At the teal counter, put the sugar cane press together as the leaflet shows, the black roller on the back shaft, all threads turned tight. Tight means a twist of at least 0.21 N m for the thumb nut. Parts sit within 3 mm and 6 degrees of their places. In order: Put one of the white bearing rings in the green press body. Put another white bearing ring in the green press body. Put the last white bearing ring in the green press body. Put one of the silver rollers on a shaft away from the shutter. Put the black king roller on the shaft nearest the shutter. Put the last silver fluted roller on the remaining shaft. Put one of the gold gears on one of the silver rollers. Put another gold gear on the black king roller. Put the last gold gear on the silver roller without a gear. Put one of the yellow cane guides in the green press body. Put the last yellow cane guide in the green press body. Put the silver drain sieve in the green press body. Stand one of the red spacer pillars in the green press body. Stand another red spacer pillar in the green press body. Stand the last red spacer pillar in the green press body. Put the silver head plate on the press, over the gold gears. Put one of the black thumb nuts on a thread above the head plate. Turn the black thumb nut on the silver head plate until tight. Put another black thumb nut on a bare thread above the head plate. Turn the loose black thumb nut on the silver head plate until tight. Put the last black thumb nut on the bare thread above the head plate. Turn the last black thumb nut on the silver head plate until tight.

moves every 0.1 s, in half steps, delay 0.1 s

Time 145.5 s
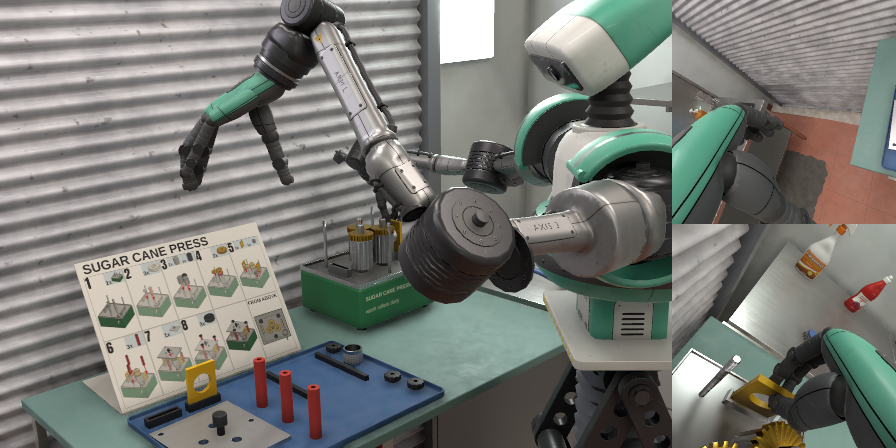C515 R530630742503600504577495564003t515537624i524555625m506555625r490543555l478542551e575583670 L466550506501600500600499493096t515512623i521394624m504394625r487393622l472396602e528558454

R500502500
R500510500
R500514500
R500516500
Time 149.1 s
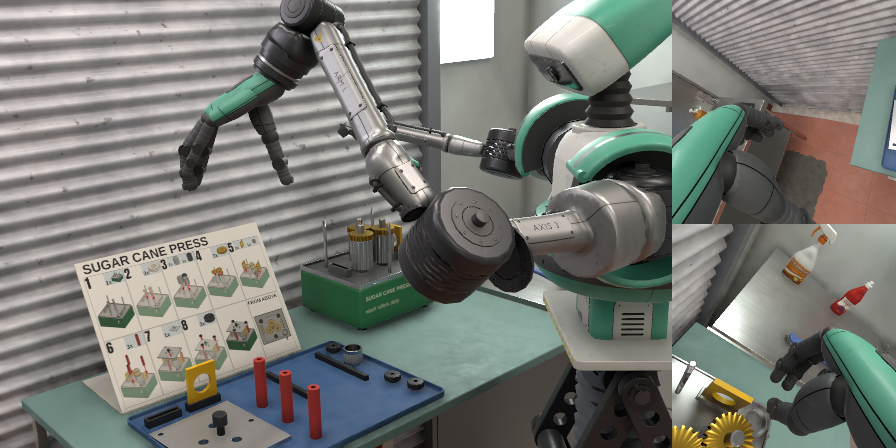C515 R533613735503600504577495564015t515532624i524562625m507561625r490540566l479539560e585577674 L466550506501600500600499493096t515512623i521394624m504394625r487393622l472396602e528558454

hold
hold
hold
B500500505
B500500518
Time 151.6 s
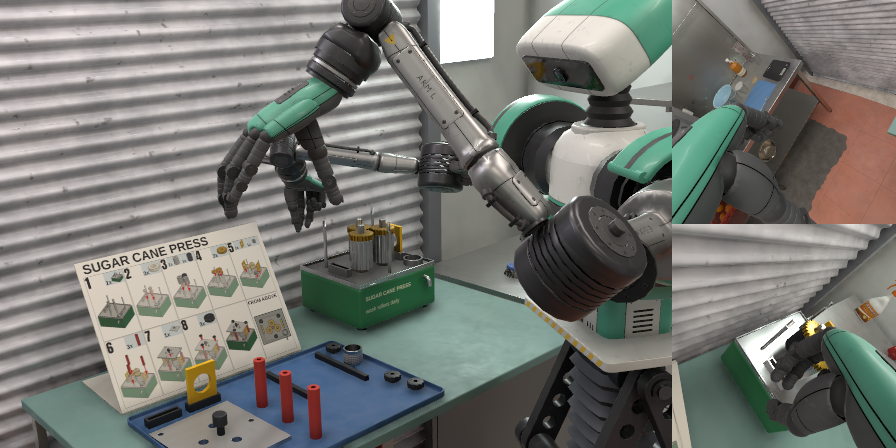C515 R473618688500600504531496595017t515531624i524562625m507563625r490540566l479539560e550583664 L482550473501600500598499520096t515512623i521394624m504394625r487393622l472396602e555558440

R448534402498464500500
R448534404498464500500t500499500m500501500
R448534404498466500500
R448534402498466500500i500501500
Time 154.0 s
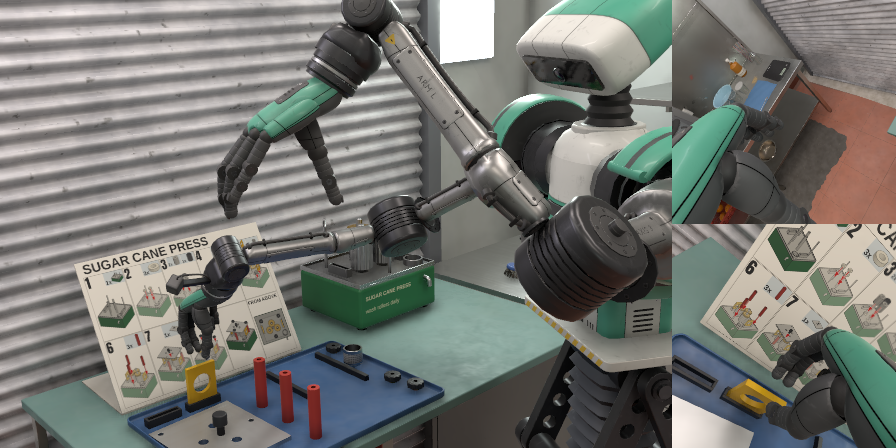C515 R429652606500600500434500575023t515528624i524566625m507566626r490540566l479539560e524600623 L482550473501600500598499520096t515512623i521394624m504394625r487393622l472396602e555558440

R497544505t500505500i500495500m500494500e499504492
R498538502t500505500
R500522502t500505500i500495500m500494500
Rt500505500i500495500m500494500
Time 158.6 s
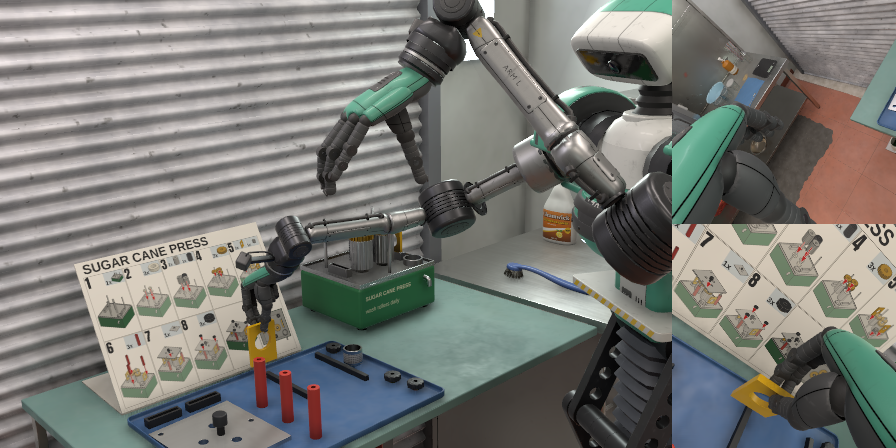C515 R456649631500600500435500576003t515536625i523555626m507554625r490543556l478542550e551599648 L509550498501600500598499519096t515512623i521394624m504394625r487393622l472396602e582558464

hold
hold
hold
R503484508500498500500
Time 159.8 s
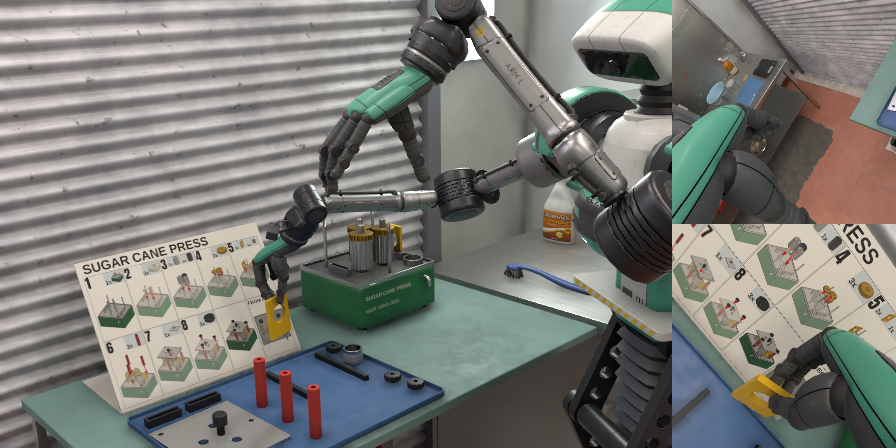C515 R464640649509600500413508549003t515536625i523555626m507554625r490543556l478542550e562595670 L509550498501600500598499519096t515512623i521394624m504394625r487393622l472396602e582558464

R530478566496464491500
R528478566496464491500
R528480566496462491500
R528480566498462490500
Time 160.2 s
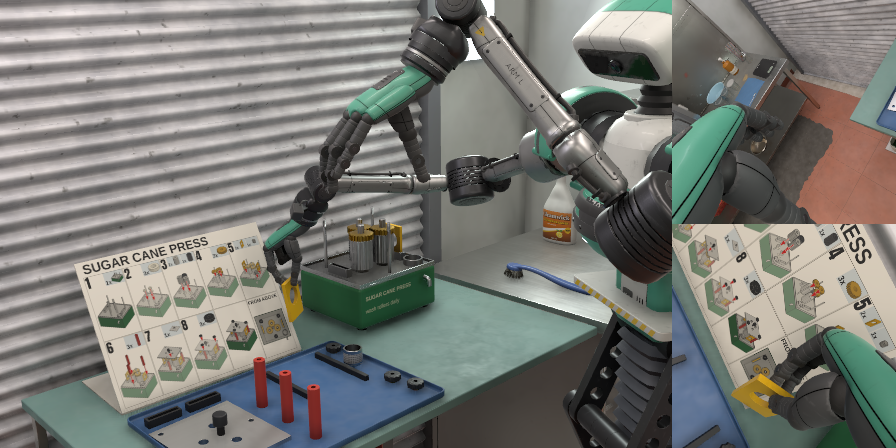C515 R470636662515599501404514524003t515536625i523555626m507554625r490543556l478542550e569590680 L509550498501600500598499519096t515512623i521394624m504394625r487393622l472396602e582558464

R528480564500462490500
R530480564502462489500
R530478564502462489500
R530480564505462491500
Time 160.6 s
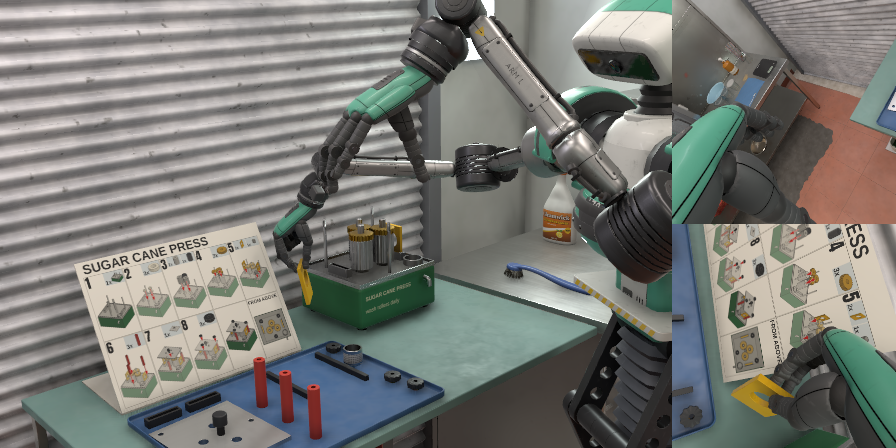C515 R476632675521598506402521498003t515536625i523555626m507554625r490543556l478542550e573585685 L509550498501600500598499519096t515512623i521394624m504394625r487393622l472396602e582558464

R530480564505464491500
R530480564505464491500
R530478564505462491500
R530478564505462491500
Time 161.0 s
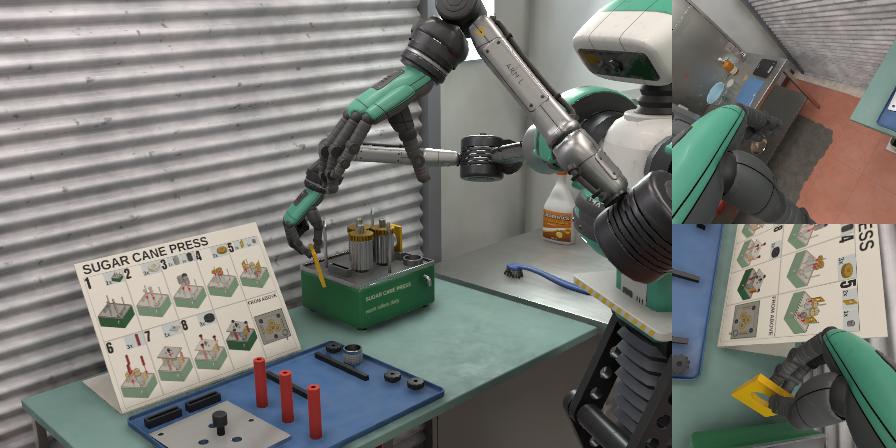C515 R482628689524596515407528474003t515536625i523555626m507554625r490543556l478542550e575581688 L509550498501600500598499519096t515512623i521394624m504394625r487393622l472396602e582558464

R530480564505462491500
R530480564505462491500
R531482561506462491500t499514495i500495498m499489494
R526494552505468493500
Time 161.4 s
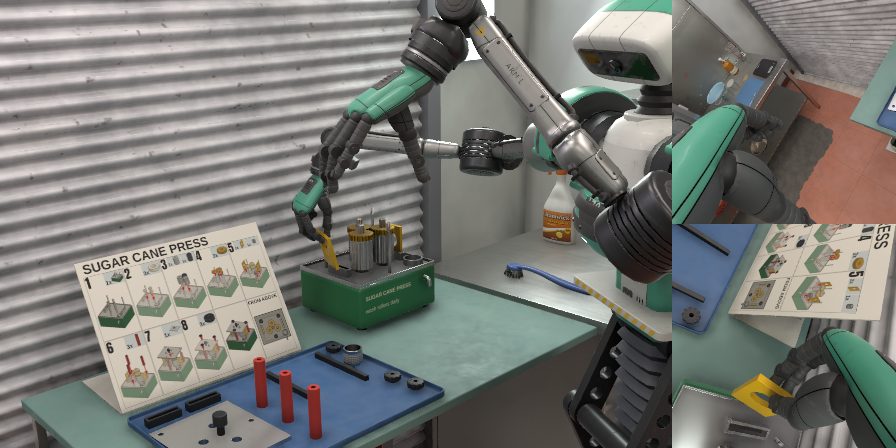C515 R488624702525594525419534452003t515536625i523555626m507554625r490543556l478542550e575578689 L509550498501600500598499519096t515512623i521394624m504394625r487393622l472396602e582558464

R519508539503476495500
R510510521502486498500
R503504508
R502500500502500498500
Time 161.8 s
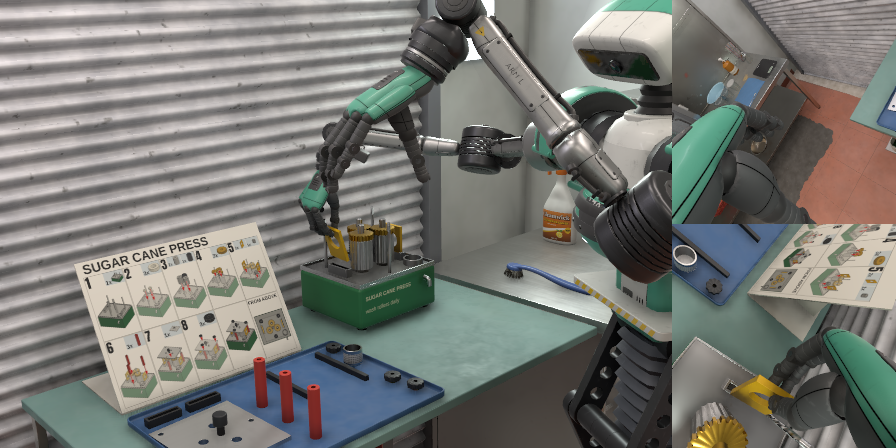C515 R491624709523592530428537441003t515536625i524554625m508554625r490543556l478542550e575578688 L509550498501600500598499519096t515512623i521394624m504394625r487393622l472396602e582558464

hold
hold
R498504498502500498500
R495512497504500497500
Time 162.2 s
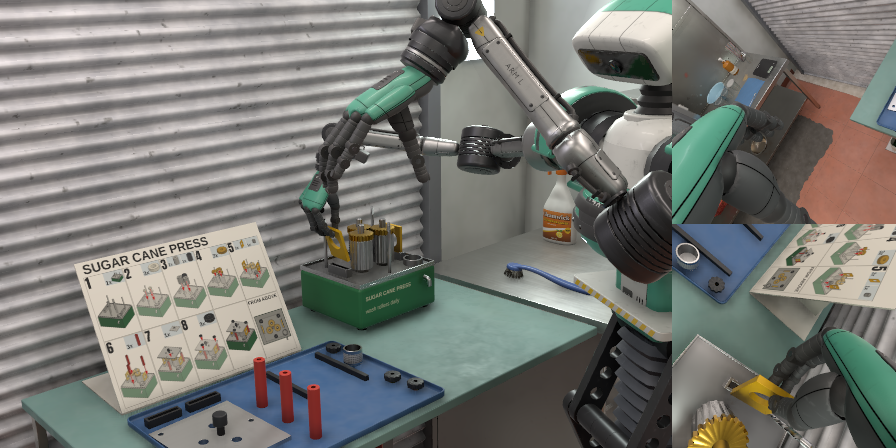C515 R492624709524592531428538442003t515536625i524554625m508554625r490543556l478542550e574578688 L509550498501600500598499519096t515512623i521394624m504394625r487393622l472396602e582558464

R495516495503500495500
R495514495503500495500
R495510495
R497508496
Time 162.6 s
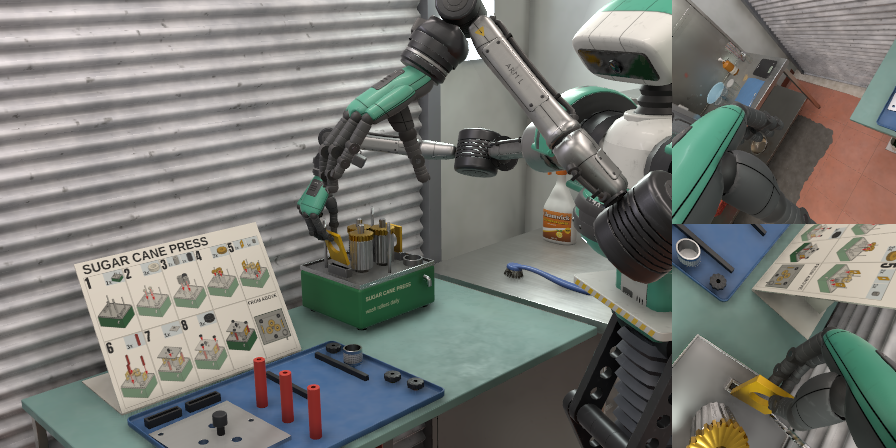C515 R491628708527591533430542443003t515536625i524554625m508554625r490543556l478542550e572579686 L509550498501600500598499519096t515512623i521394624m504394625r487393622l472396602e582558464

R497506496
R497504496
R497504496
R498502498t500515495i499497499m497489494
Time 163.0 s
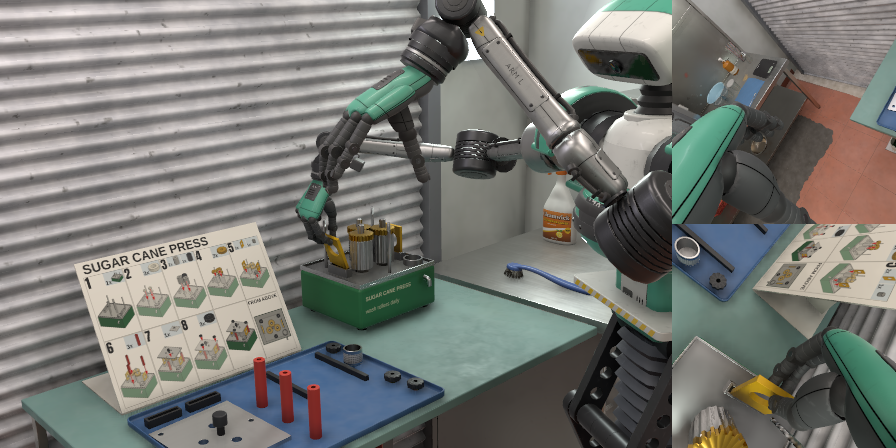C515 R490629708527590533430542443003t515536625i524554625m508554625r490543556l478542550e571580686 L509550498501600500598499519096t515512623i521394624m504394625r487393622l472396602e582558464

R500502498498500502500
R504498501495500507500
R513496506488500514500e535490526
R520494509483498519500e555478535
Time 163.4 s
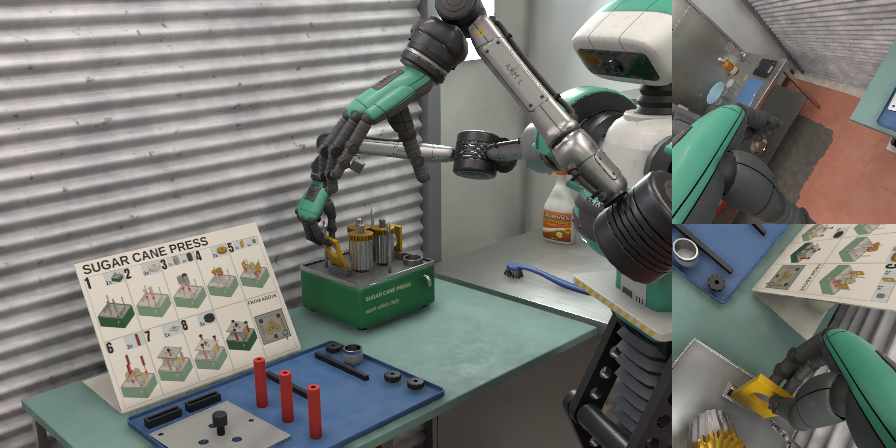C515 R490629707524592531428539442003t514536625i524555625m505553625r490543556l478542550e575579688 L509550498501600500598499519096t515512623i521394624m504394625r487393622l472396602e582558464

R524494512480498522500e559474536
R525498514480498522500
R521502517479498520500
R514502520478500516500
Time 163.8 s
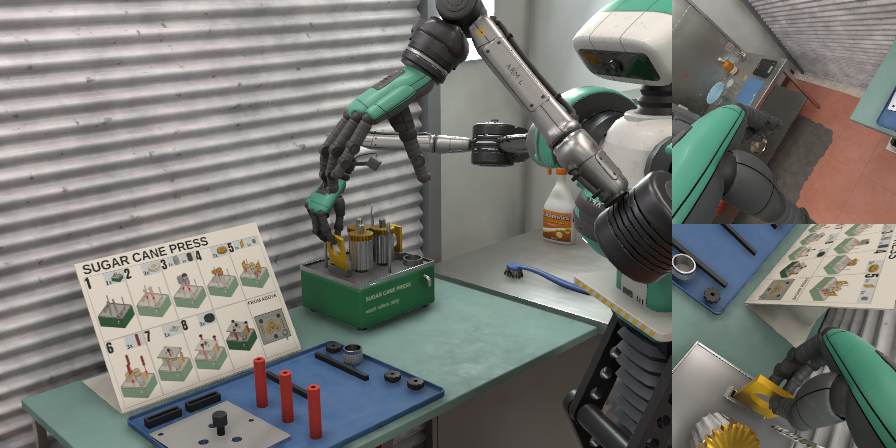C515 R494629709510598519425520437003t514536625i524555625m505553625r490543556l478542550e585574694 L510550498501600500598499519096t515512623i521394624m504394625r487393622l472396602e582559464

R508504523477500510500i499495498m501490495
R504508522478500504500
R500510514486500500500
hold
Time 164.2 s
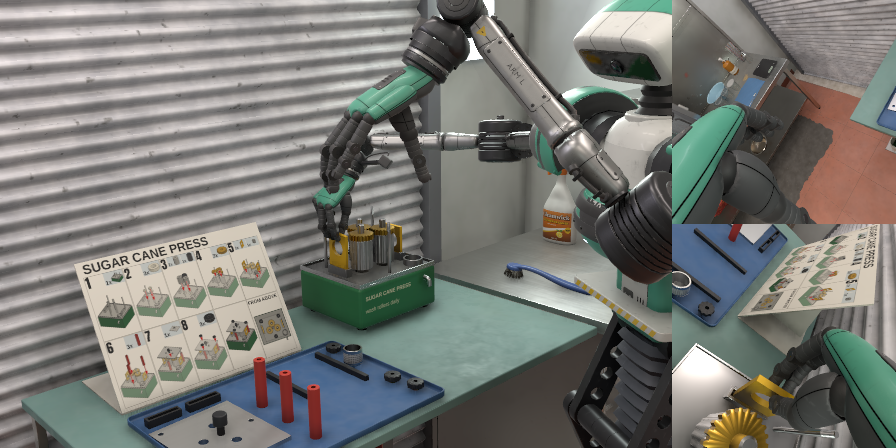C515 R495628712503600504424505435003t515536625i524555625m507553625r490543556l478542550e584576694 L510550498501600500598499519096t515512623i521394624m504394625r487393622l472396602e582559464

R499510504
hold
hold
R498500502
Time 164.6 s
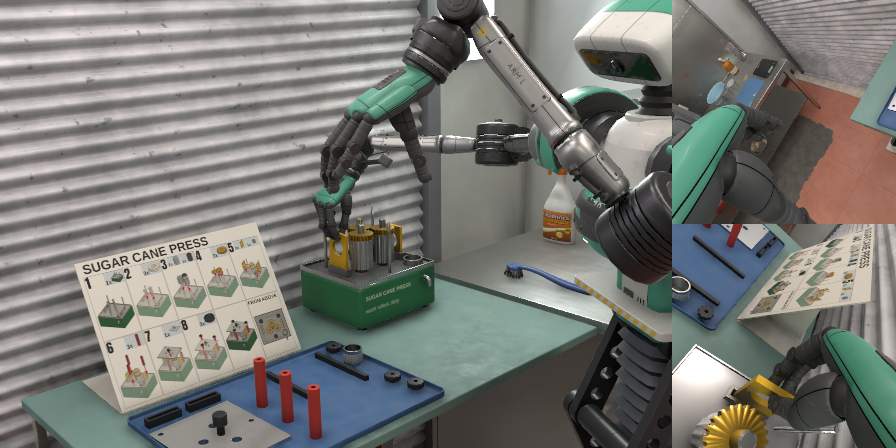C515 R495628713503600503424505435003t515536625i524554625m507553625r490543556l478542550e584576693 L510550498501600500598499519096t515512623i521394624m504394625r487393622l472396602e582559464

R498492502
R498486500502500498500
R497484496505500495500
R496488491511500492500
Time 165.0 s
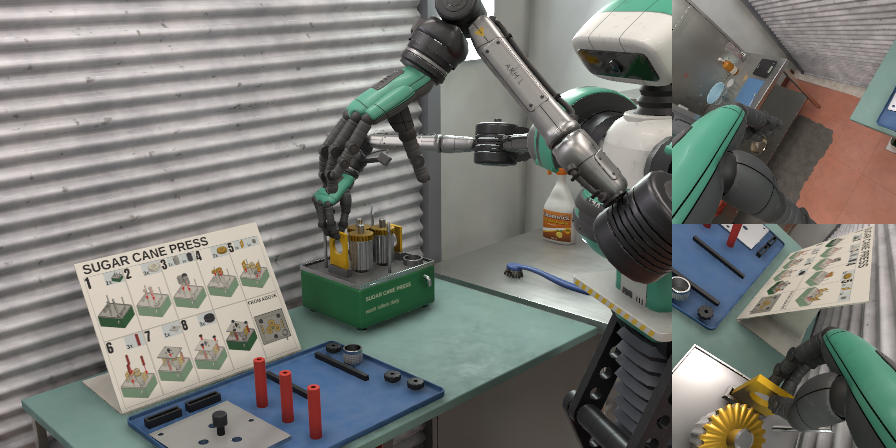C515 R495627713504600504424506435003t515536625i524555625m507553625r490543556l478542550e583575693 L509550498501600500598499519096t515512623i521394624m504394625r487393622l472396602e582559464

R492494487518500487500
R489498486523500482500
R485500484527502479500
R485500484527502479500
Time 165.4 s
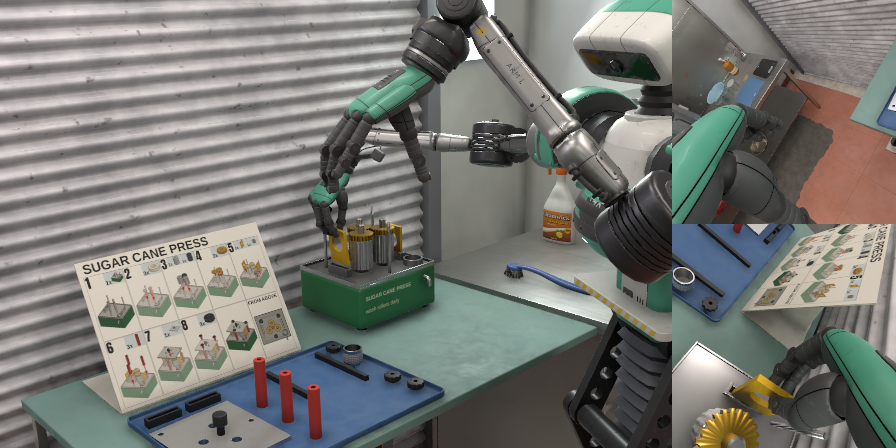C515 R494626711515598517426522437003t515536625i524555625m507553625r490543556l478542550e579576691 L510550498501600500598499519096t515512623i521394624m504394625r487393622l472396602e582559464

R487500486525502481500
R492498489520500486500t501515495m498489494
R494498491512500490500
R497498496507500495500
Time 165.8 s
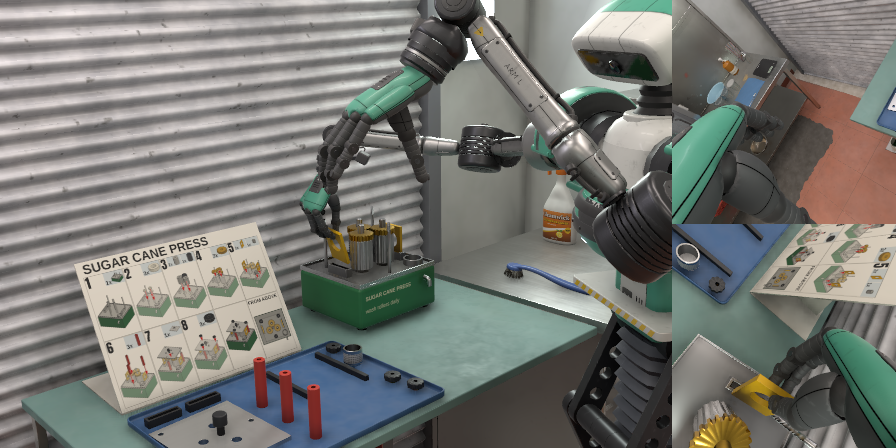C515 R492626710526591531429540442003t515536625i524555625m506553625r490543556l478542550e574577688 L509550498501600500598499519096t515512623i521394624m504394625r487393622l472396602e582559464

hold
hold
hold
hold
hold
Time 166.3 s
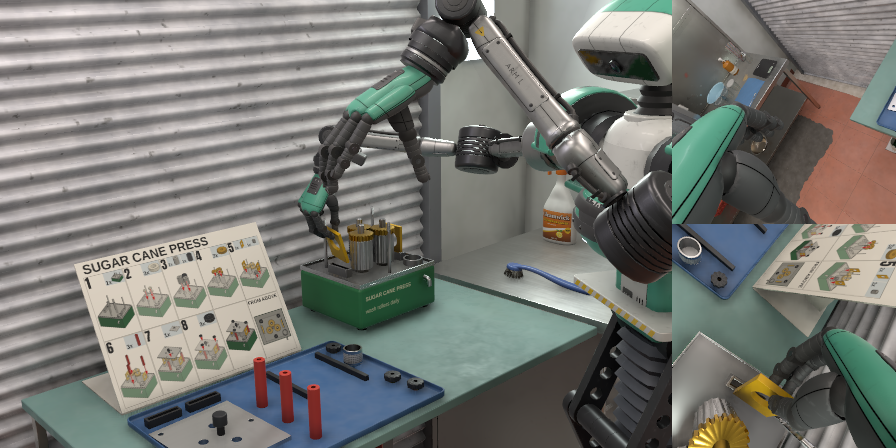C515 R492626709527590533429542443003t515536625i524555625m505553625r490543556l478542550e573577688 L509550498501600500598499519096t515512623i521394624m504394625r487393622l472396602e582559464

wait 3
R500502500495496497500
R497508496493492495500
R495510495493490493500
R495510495495492493500
R495506495495494497500
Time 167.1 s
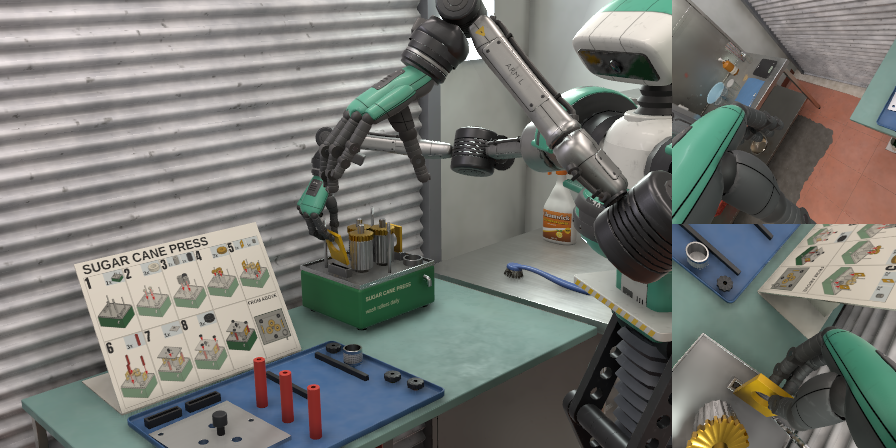C515 R491627709529591531434542438003t515536625i524555625m505553625r490543556l478542550e568578684 L509550498501600500598499519096t515512623i521394624m504394625r487393622l472396602e582559464

R495504495
R497504496500500500500
R497504496
R497504496t500515495m500490495
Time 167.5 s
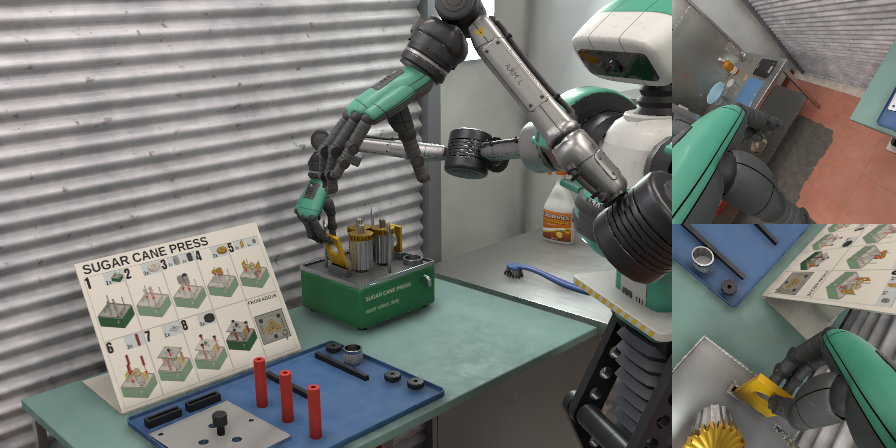C515 R490629708530591530435542436003t515536625i524555625m505553625r490543556l478542550e567578683 L509550498501600500598499519096t515512623i521394624m504394625r487393622l472396602e582559464

hold
R500500498498500502500
R504500501495498507500
R513498506488498514500
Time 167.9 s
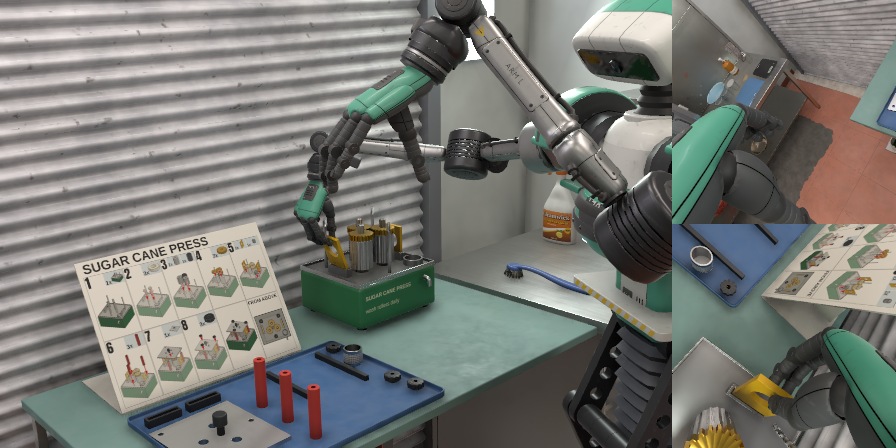C515 R490629707529591529435541436003t515536625i524555625m506553625r490543556l478542550e568579684 L509550498501600500598499519096t515512623i521394624m504394625r487393622l472396602e582559464

R522496510483498519500
R524494512480498522500
R523496514480498522500
R519498517479498520500
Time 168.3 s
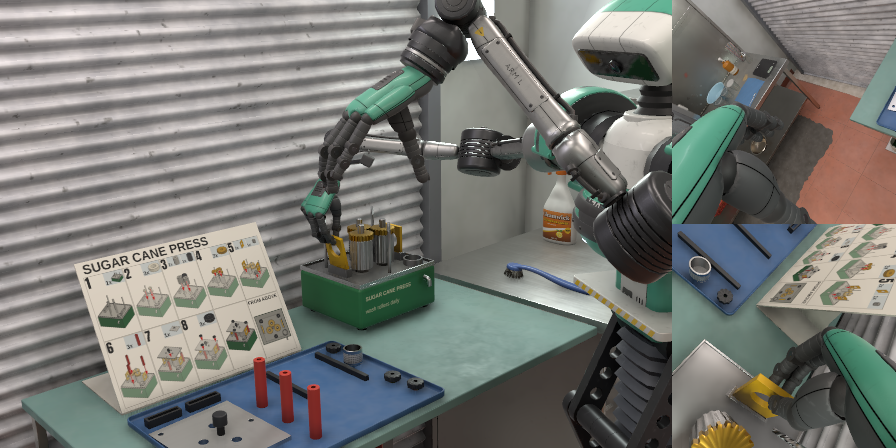C515 R493629709516597519432525431003t515536625i524555625m506553625r490543556l478542550e578578690 L509550498501600500598499519096t515512623i521394624m504394625r487393622l472396602e582559464

R516500520478500516500
R508504521477500510500
R504506520478500504500
R500506510
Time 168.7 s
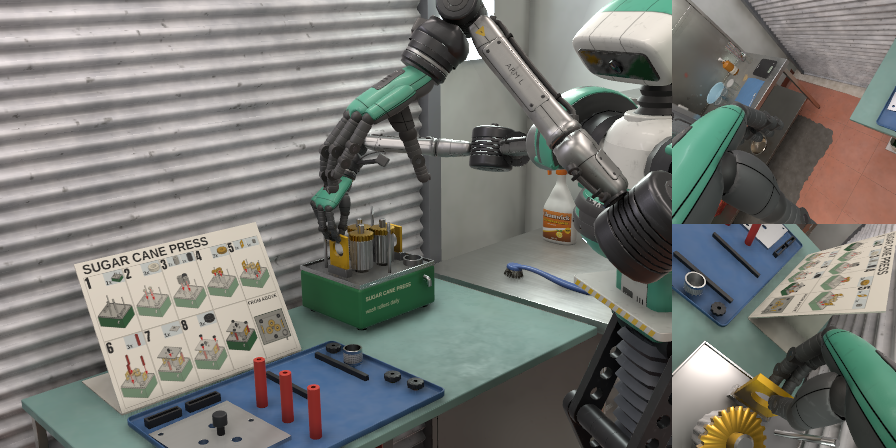C515 R495629712506600504430507428003t515536625i524555625m506553625r490543556l478542550e578579690 L510550498501600500598499519096t515512623i521394624m504394625r487393622l472396602e582559464

R501502504496500499500
hold
hold
hold
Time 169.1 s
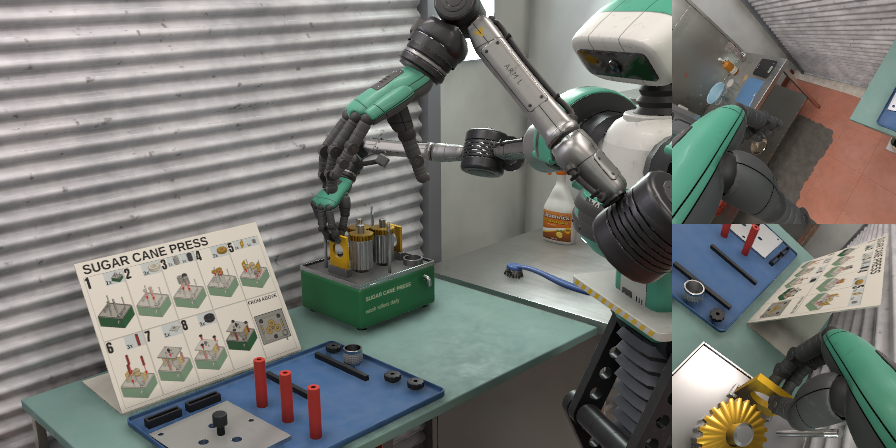C515 R495630713506600500430504428003t515536625i524555625m506553625r490543556l478542550e577579689 L509550498501600500598499519096t515512623i521394624m504394625r487393622l472396602e582559464

R500506500
R500514500
R500518500
R500514500
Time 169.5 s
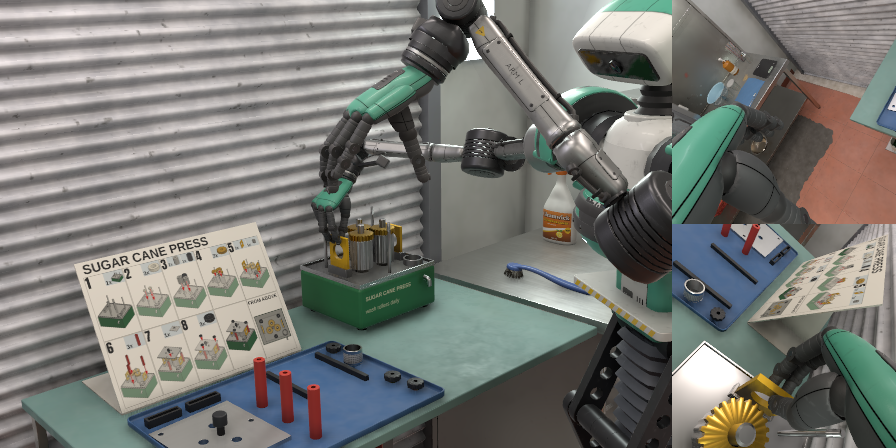C515 R495632713506600500430505428003t515536625i524555625m506553625r490543556l478542550e577580689 L509550498501600500598499519096t515512623i521394624m504394625r487393622l472396602e582559464

R500508500
hold
hold
hold
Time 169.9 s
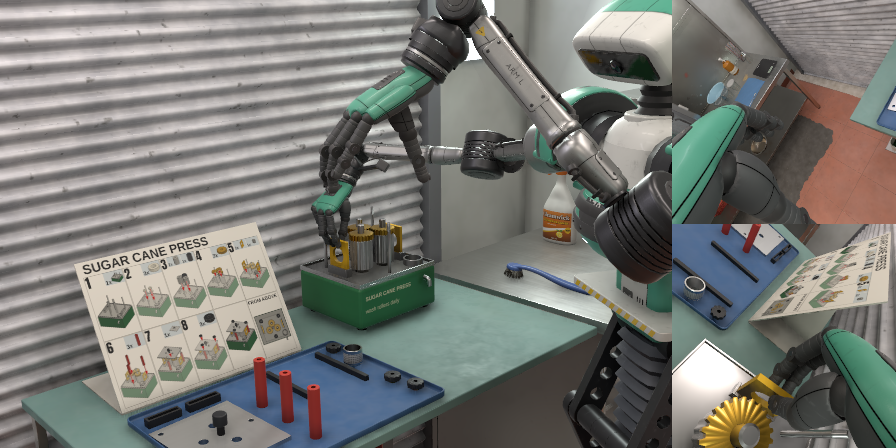C515 R495633713506600500430504428003t515536625i524555625m506553625r490543556l478542550e576580689 L510550498501600500598499519096t515512623i521394624m504394625r487393622l472396602e582559464

Rt499511497i499496499m500493496
Rt500504499i500499500m500497499
R500500502t500499500i500501500m500501500
R500496502t500499500i500502500
R500478500t500499500i500502500m500502500
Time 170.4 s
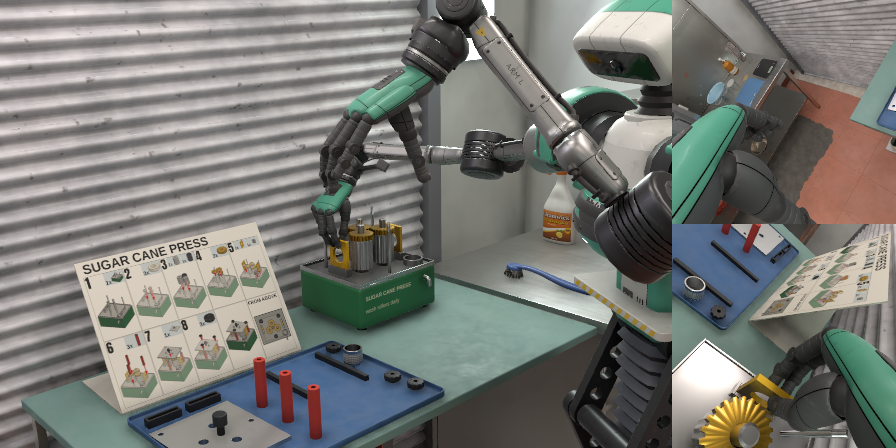C515 R495633713506600500430505428007t515534625i525556625m506554625r490543556l478542550e576580689 L510550498501600500598499519096t515512623i521394624m504394625r487393622l472396602e582559464

R500454500t500498500i500503500m500503500
R502428500t500496500i500505500m500507500r500499501l500499501
R502414500t500498499r500499502l501497503
R502422500r500498506l500499504
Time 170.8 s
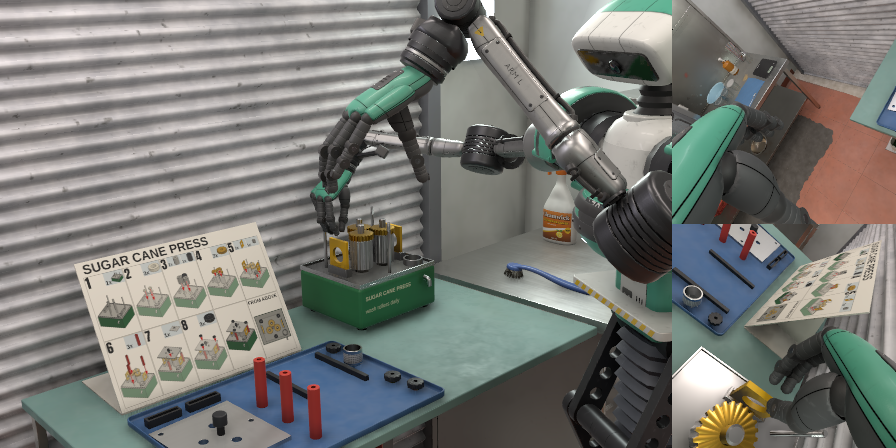C515 R495620713506600501430505428015t515531625i524561625m506560625r490542557l478541551e577576690 L509550498501600500598499519096t515512623i521394624m504394625r487393622l472396602e582559464

R500444500i499501500r500499504l501498504
R500472500l500499505
Rr500498503
Rr500498503l500500504
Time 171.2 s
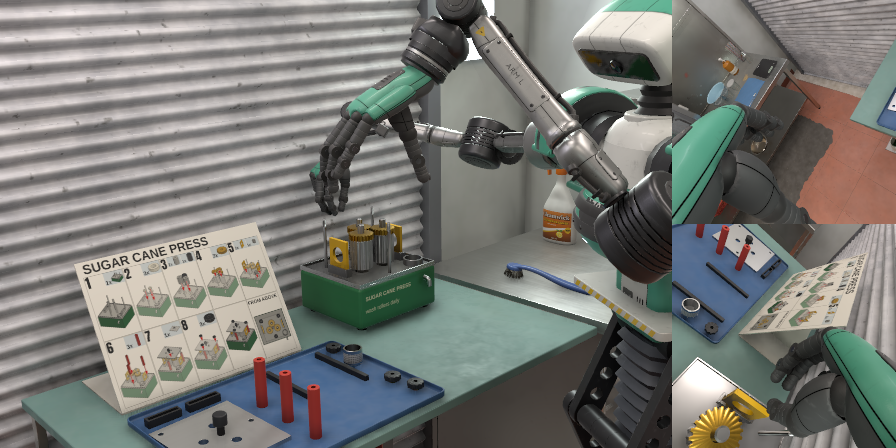C515 R495613713506600500430505428015t515531624i524562625m506562625r490541561l478539557e576574690 L509550498501600500598499519096t515512623i521394624m504394625r487393622l472396602e582559464

Rr500499503l501500502
Rr500500502
B501501497
Rr500501501 B504504486
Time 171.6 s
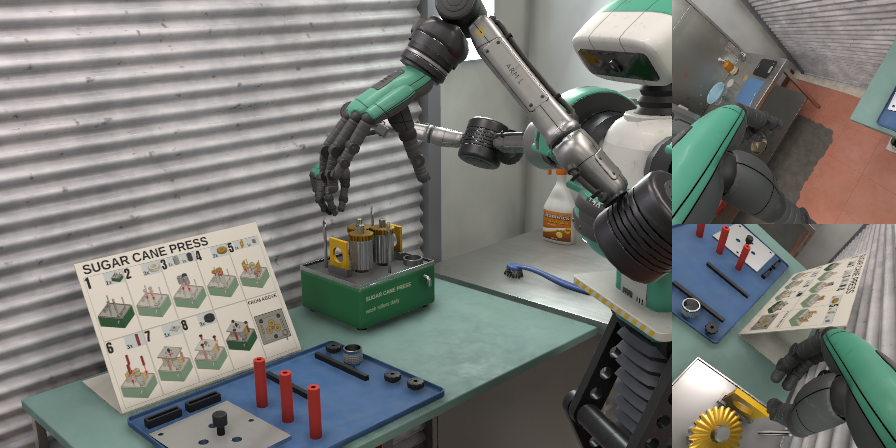C515 R496613713506600500430505428015t515531624i523562625m506562625r490539565l479539559e577574690 L509550498501600500598499519096t515512623i521394624m504394625r487393622l472396602e582559464

Rr500501501 B510510471
B516515456
B521519444
B525521434
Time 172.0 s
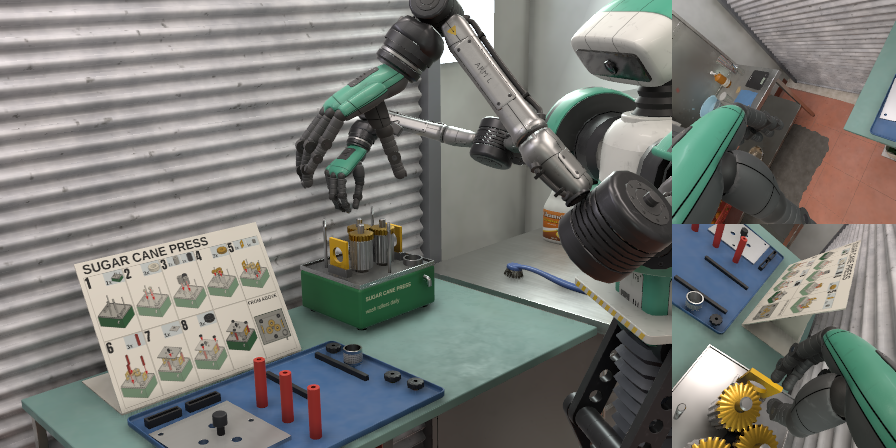C515 R508613721506600499423504437015t515531624i523562625m506562625r490540566l479539559e585574689 L497550506501600500600499508096t515512623i521394624m504394625r487393622l472396602e565559463

B528524427
B529525422
B529525421
B528524425
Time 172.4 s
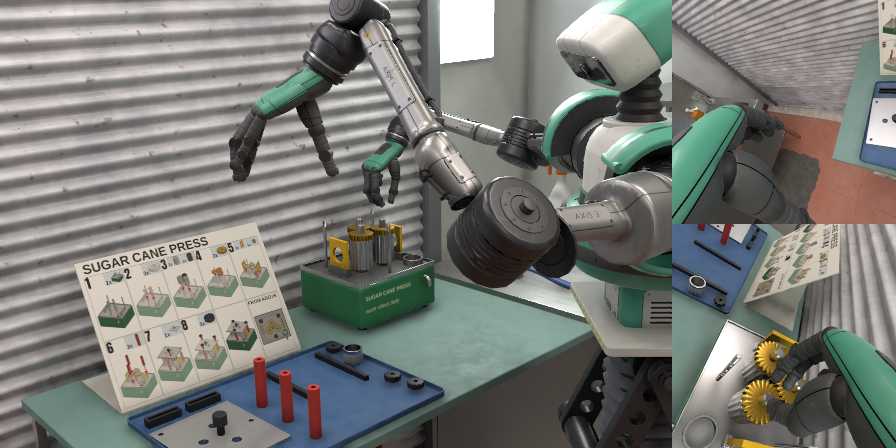C515 R531613730506600498411505454015t515531624i523562625m506562625r490540566l479539559e601574683 L475550522501600500599499487096t515512623i521394624m504394625r487393622l472396602e534559467

B526522432
B522519441
B517515454
B511511469
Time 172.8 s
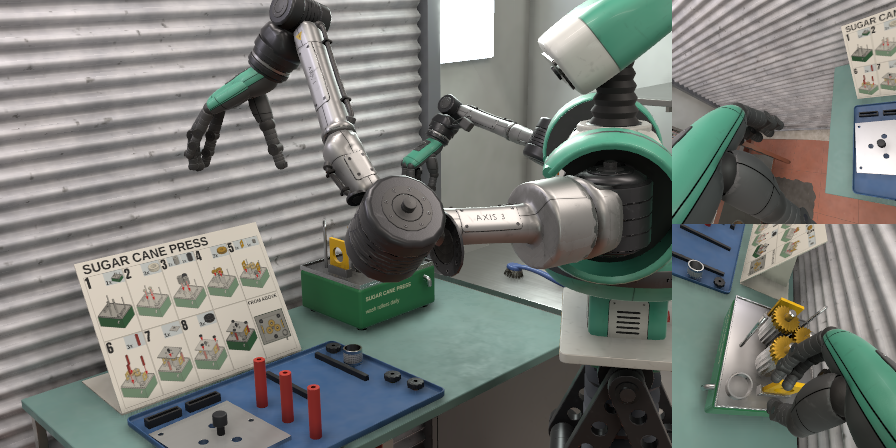C515 R551613735506600497405505470015t515531624i523562625m506562625r490540566l479539559e612574676 L461551538501600499595499470096t515512623i521394624m504394625r487393622l472396602e509558474

B505505484
hold
R506498501
hold
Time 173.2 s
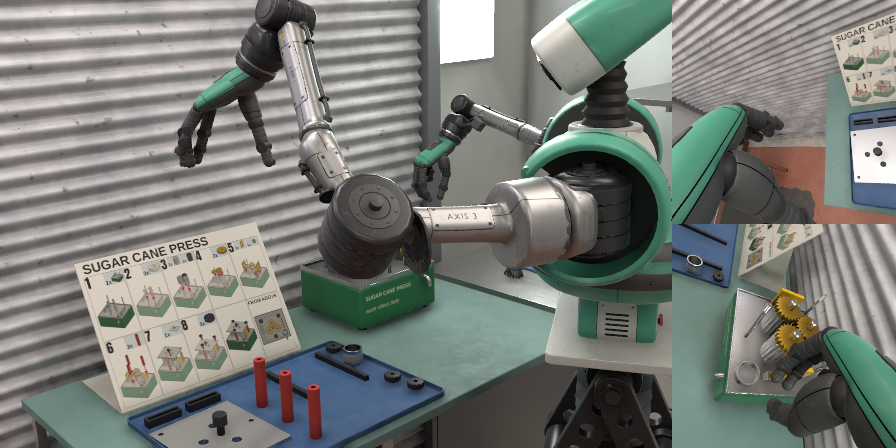C515 R555613735505600497404504473015t515531624i523562625m506562625r490540566l479539559e614574675 L460550542501600499595499467096t515512623i521394624m504394625r487393622l472396602e506558476

hold
hold
hold
hold
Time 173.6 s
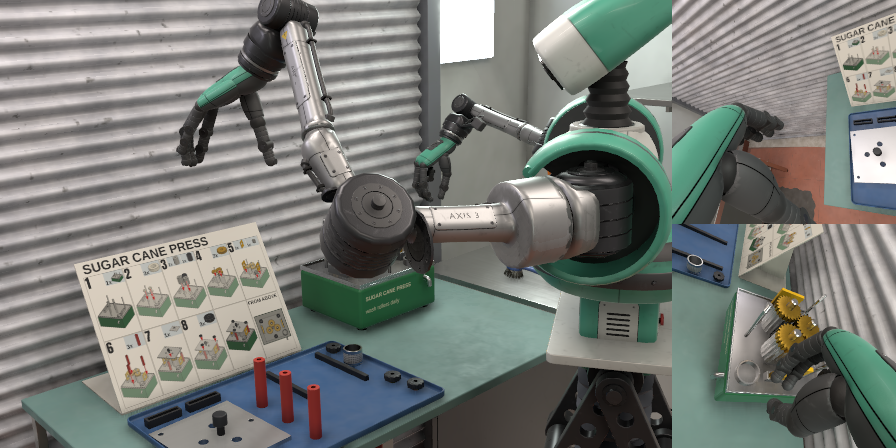C515 R555613735506600497404505473015t515531624i523562625m506562625r490540566l479539559e614574675 L459550542501600499595499467096t515512623i521394624m504394625r487393622l472396602e506559476

hold
hold
Re504492501
Re509482503
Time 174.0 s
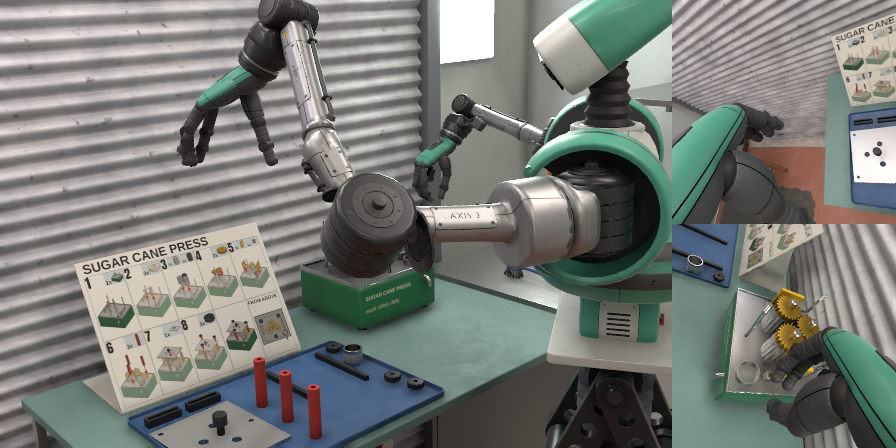C515 R555613735506600497404505473015t515531624i523562625m506562625r490540566l479539559e614574675 L460550542501600499595499468096t515512623i521394624m504394625r487393622l472396602e506559476

hold
Re507482503
Re509478503
hold
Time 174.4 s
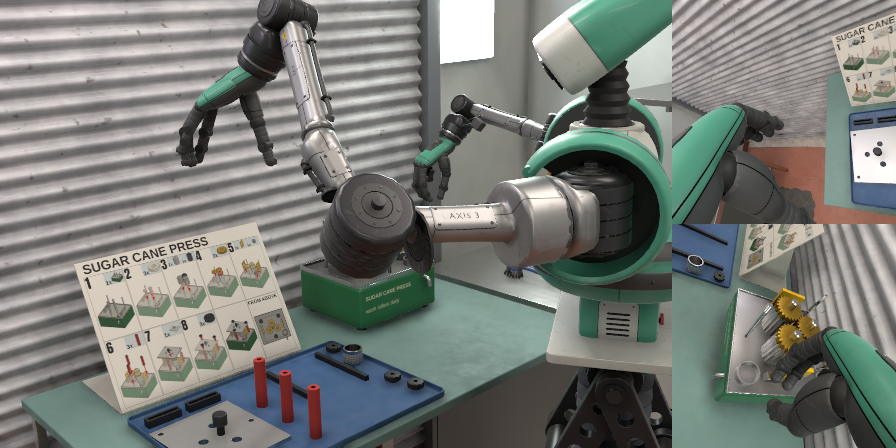C515 R555613735506600497404505473015t515531624i523562625m506562625r490540566l479539559e616570675 L459550542501600499595499468096t515512623i521394624m504394625r487393622l472396602e506559476

R500498500e504484501
Re504482501
hold
Re502490502
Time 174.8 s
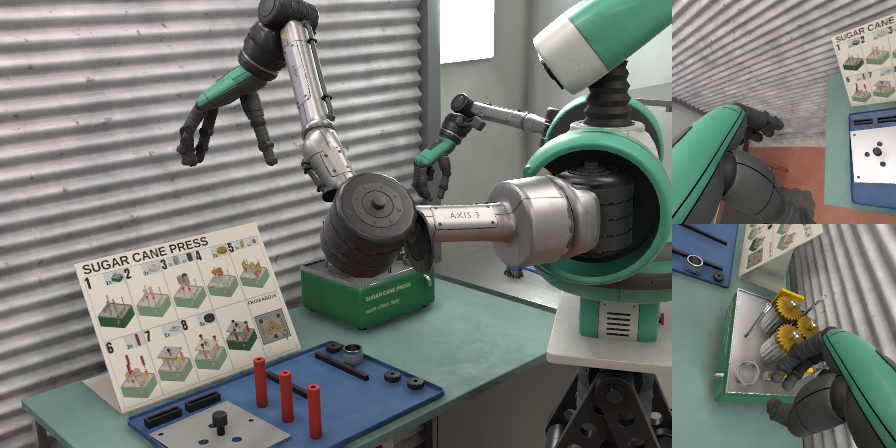C515 R555613735506600497404505473015t515531624i523562625m506562625r490540566l479539559e616567676 L460550542501600499595499468096t515512623i521394624m504394625r487393622l472396602e506559476

Re502488502
hold
hold
hold
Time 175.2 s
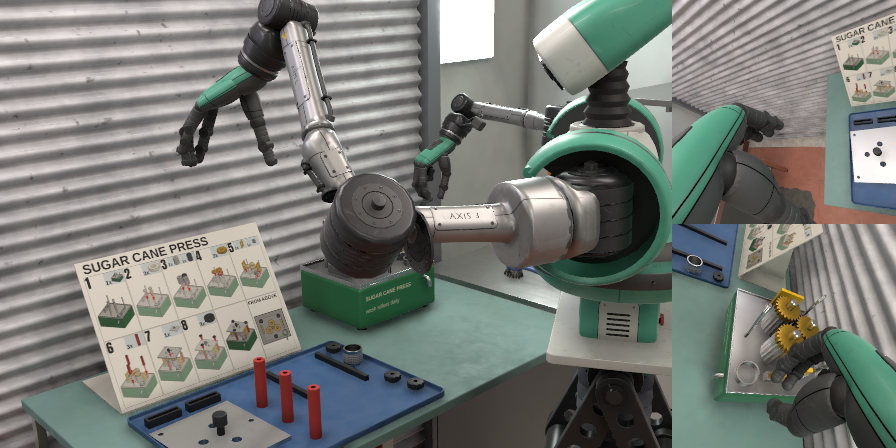C515 R555613735505600497404504473015t515531624i523562625m506562625r490540566l479539559e617565676 L460550542501600499595499467096t515512623i521394624m504394625r487393622l472396602e506559476

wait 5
R500498500
hold
hold
hold
R497480494
R494462487500502500500t500499500i500502500m500502500
R480464465502512500500
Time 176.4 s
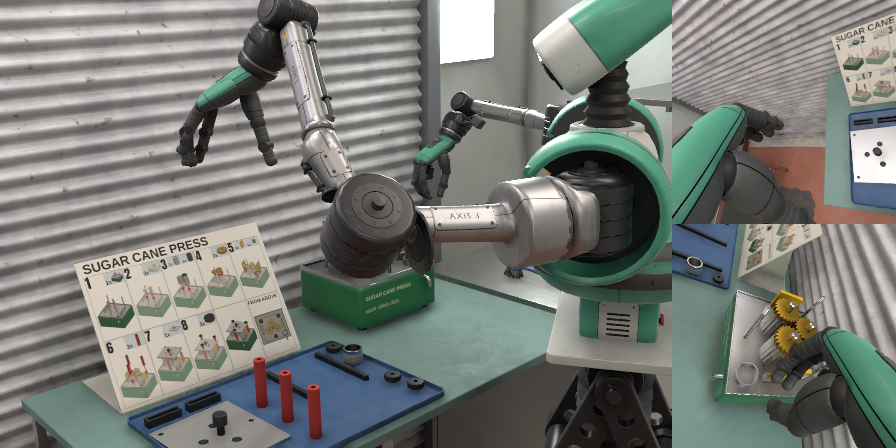C515 R554609734505600497404504473016t515531624i523562625m506562625r490540566l479539559e618564676 L460550542501600499595499467096t515512623i521394624m504394625r487393622l472396602e506559476

R466484443502524500500t500497500i500503500m500503500
R453508421500532502500m500503500
R449524409500534502500t500497500i500502500
R446532404500536502500t500497500i500503500m500503500
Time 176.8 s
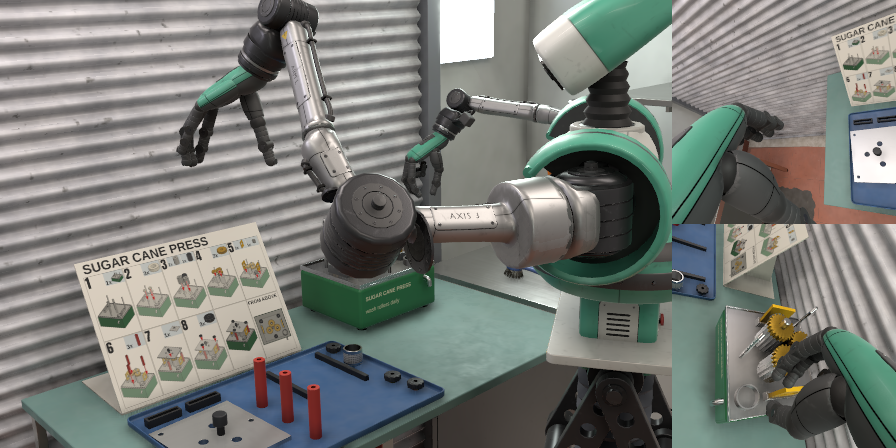C515 R546609720505600498400505492022t515528624i523565625m506565625r490540566l479539559e631562673 L460550542501600499595499467096t515512623i521394624m504394625r487393622l472396602e506559476

R445534406500536502500
R443538409501536504500t500497500i500503500m500503500
R443540411501534504500i500503500
R445544410500534502500t500496500i500504500m500504500
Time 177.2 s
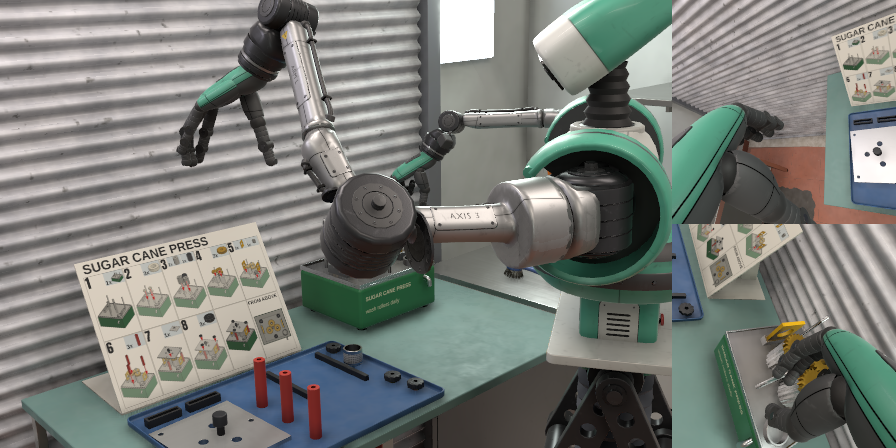C515 R536616704503600498401503514028t515526624i524568625m506568625r490540566l479539559e636561672 L460550542501600499595499468096t515512623i521394624m504394625r487393622l472396602e506559476

R446546412500534502500t500497500i500502500m500502500
R448550412500534502500t500496500i500503500m500504500
R448552416500534502500
R449556418502532502500t500496500i500504500m500504500
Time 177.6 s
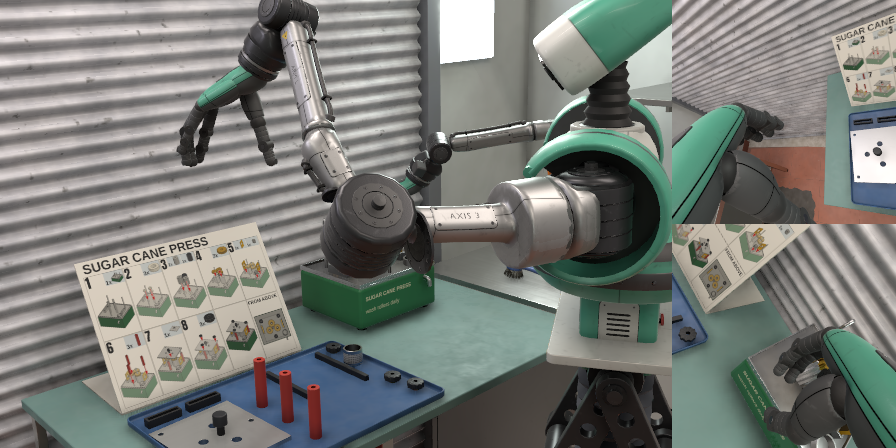C515 R524627684501600498408502539036t514521624i524572625m506573625r490540566l479539559e630564674 L460550542501600499595499467096t515512623i521394624m504394625r487393622l472396602e506559476

R449558420502532502500m500502500
R451560419502532500500t501496500i500504500m500504500e424542507
R451560419502532500500i500502500m500502500e415542503
R450562422502532502500t500496500i500504500m500504500
